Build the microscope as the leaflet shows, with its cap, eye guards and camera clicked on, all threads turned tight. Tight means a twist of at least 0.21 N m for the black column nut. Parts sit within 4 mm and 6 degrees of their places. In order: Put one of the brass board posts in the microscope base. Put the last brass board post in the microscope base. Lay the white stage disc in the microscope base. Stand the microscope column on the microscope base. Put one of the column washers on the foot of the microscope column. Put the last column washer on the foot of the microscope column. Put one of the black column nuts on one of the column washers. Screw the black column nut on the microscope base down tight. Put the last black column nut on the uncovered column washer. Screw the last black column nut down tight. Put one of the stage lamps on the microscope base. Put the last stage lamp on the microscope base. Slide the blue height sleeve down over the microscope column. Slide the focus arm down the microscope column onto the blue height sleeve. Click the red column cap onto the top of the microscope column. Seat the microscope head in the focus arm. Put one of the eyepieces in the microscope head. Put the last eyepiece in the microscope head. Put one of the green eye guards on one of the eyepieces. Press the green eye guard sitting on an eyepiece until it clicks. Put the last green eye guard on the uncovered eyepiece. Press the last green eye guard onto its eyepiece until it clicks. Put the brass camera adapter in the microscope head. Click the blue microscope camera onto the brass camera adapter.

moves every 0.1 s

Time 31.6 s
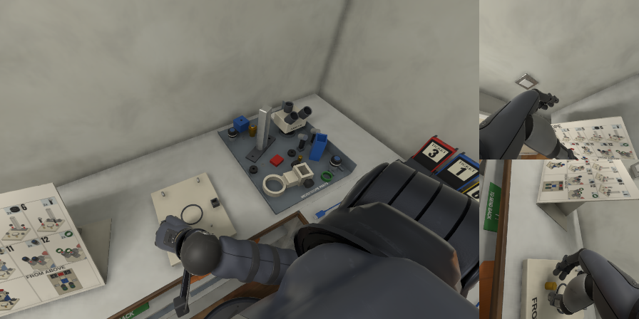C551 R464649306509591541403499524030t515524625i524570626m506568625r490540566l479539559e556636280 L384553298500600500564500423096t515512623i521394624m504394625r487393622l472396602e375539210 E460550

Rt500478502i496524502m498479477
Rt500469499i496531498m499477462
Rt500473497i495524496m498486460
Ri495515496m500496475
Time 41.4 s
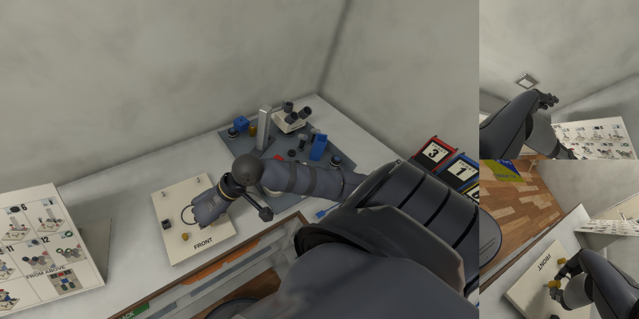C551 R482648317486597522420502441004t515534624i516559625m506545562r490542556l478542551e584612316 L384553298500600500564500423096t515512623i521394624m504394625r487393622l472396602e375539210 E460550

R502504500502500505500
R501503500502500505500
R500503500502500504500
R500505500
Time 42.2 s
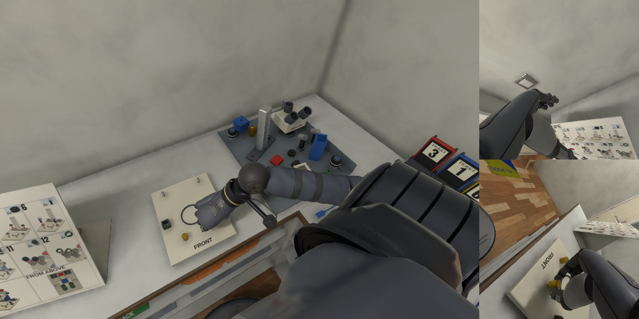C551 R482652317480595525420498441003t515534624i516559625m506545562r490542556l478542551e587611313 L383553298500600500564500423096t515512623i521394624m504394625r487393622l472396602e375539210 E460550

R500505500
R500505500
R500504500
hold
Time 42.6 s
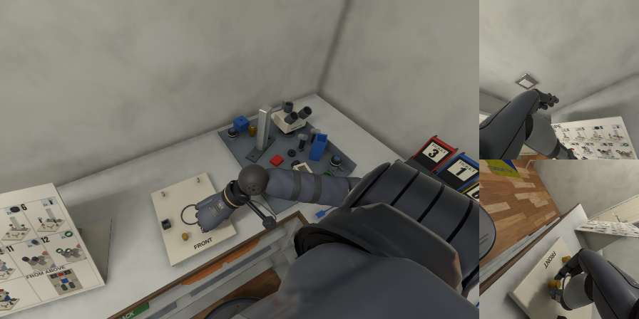C551 R482654317479595525420498441003t515534624i516559625m506545562r490542556l478542551e587611312 L384553298500600500564500423096t515512623i521394624m504394625r487393622l472396602e375539210 E460550

hold
Rt501509498i501492498
Rt500503499i500497499
Rt500499500i500501500
Rt500498500i500502500
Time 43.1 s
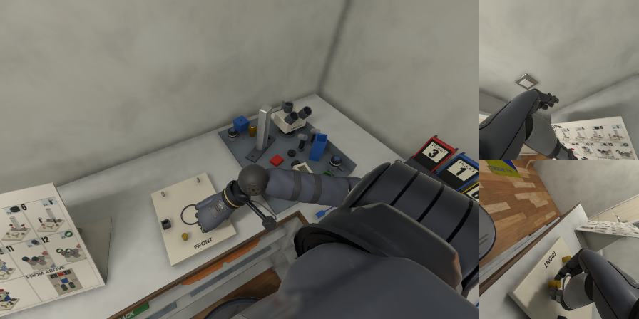C551 R482654317480595525420498441006t515532624i516560625m506545562r490542556l478542551e587611312 L384553298500600500564500423096t515512623i521394624m504394625r487393622l472396602e375539210 E460550

Rt500497500i500503500
Rt501496500i500504500
Rt500495500i499506500m500499505r500500503l500498504
Rt500496500i499505500m500499504r500499504l500499503
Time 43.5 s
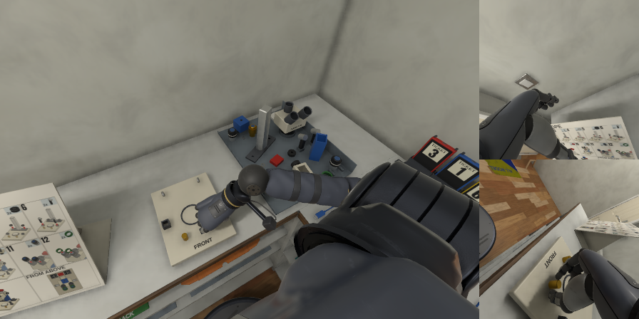C551 R482654317480595525420498441013t515527624i515566625m506544565r490542558l478541553e587612312 L384553298500600500564500423096t515512623i521394624m504394625r487393622l472396602e375539210 E460550

Rm500499507r500500505l501498506
R500500500m500500504r500500504l500500503
R500498500t500496500i500503500m500500502r500500503l500500503
R500490501t500488500i500511500m500500502r500500502l500500502
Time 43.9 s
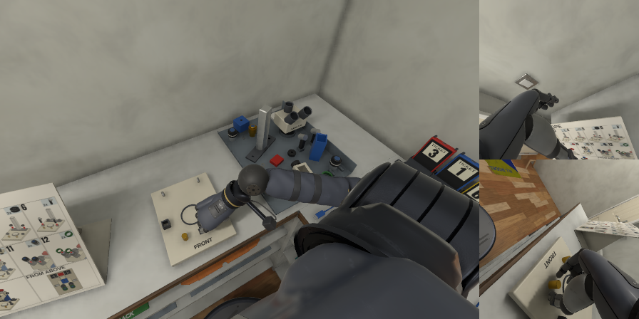C551 R482653317480595525420498441018t515524624i515570626m506544569r490542563l478540557e587611312 L384553298500600500564500423096t515512623i521394624m504394625r487393622l472396602e375539210 E460550

R500481506500501500500t500481500i500519500m500501503r500500502
R500481518500504500500t500483500i500517500m500500502e498496508
R499487530500508500500t500489500m500500503r500499501l501500501
R498492537500513500500r500499501
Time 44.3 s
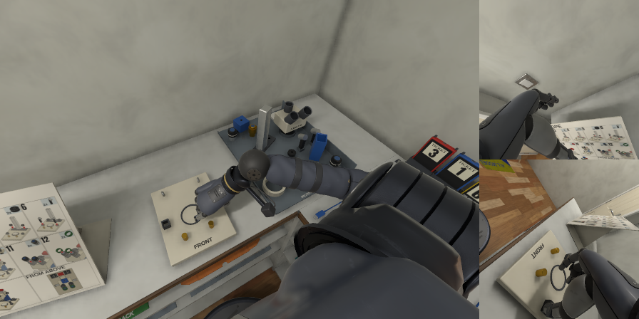C551 R482646326482595526415498447046t515505624i515588626m506544573r490541565l479540559e587610315 L384553298500600500564500423096t515512623i521394624m504394625r487393622l472396602e375539210 E460550

R498494539500517500500
R499495536500519500500r500499501l500499501
R499495533501519499500
R498495531501519499500
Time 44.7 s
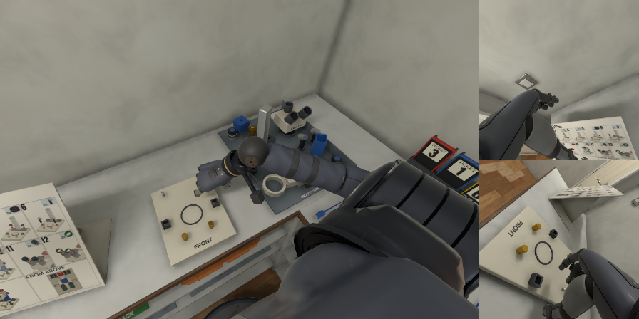C551 R482644342490595530404499472047t515504624i515589626m506544574r490540566l478539560e584611316 L383553298500600500564500423096t515512623i521394624m504394625r487393622l472396602e374539210 E460550

R498495530501519500500
R498496529501519500500
R498496528500519500500e484512496
R498495527501520500500e482513497
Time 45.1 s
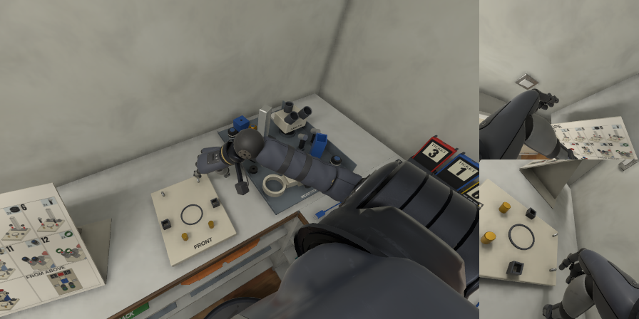C551 R481642354499595532400499501047t515504624i515589626m506544574r490540566l478539560e579615316 L384553298500600500564500423096t515512623i521394624m504394625r487393622l472396602e375540210 E460550

R499496526501520500500e482511499
R499496526501519499500e481510501
R498496526500519499500
R498496526500519500500
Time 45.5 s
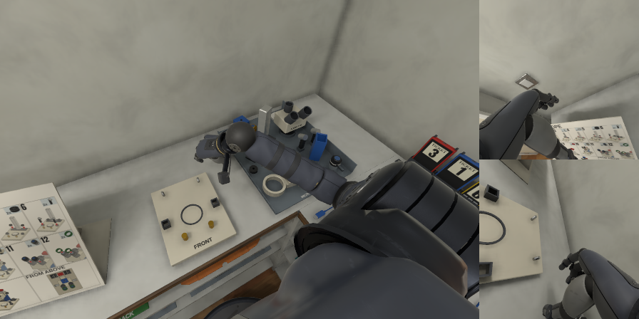C551 R481640365509595531404500529047t515504624i515589626m506544574r490540566l478539560e571619316 L384553298500600500564500423096t515512623i521394624m504394625r487393622l472396602e375539210 E460550

R499495526501519500500
R501495526501519499500
R502496525501519499500
R503496525501519500500
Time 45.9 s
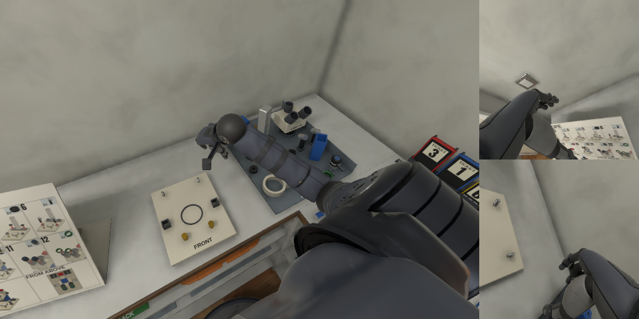C551 R482639376518594528416500555047t515504624i515589626m506544574r490540566l478539560e562621318 L384553298500600500564500423096t515512623i521394624m504394625r487393622l472396602e375539210 E460550

R504496526500520500500
R505495526500520499500
R505495526501519499500
R507495526501519500500
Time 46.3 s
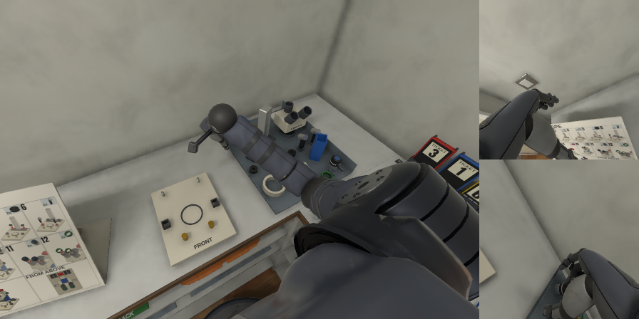C551 R485637387525594521436500577047t515504624i515589626m506544574r490540566l478539560e553621321 L384553298500600500564500423096t515512623i521394624m504394625r487393622l472396602e375539210 E460550

R509495526500519500500
R511495526500519499500
R512495527501519499500
R514495527501519500500
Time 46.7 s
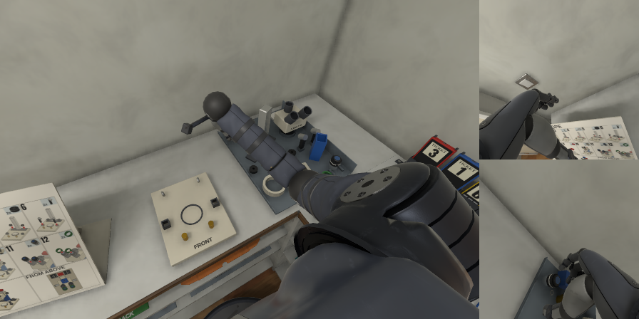C551 R490635398531594513460500592047t515504624i515589626m506544574r490540566l478539560e545619325 L384553298500600500564500423096t515512623i521394624m504394625r487393622l472396602e375539210 E460550

R517494527500519500500
R520494528500519499500
R523494529500519499500
R528493530500517500500
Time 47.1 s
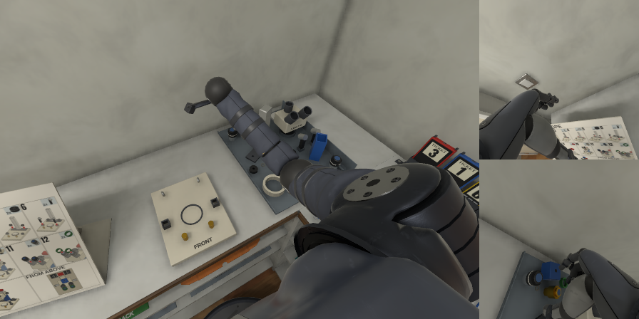C551 R499632410533594504487501599047t515504624i515589626m506544574r490540566l478539560e540615330 L384553298500600500564500423096t515512623i521394624m504394625r487393622l472396602e375539210 E460550

R533492531501514500500
R539492532501509499500
R543491533
R546491533
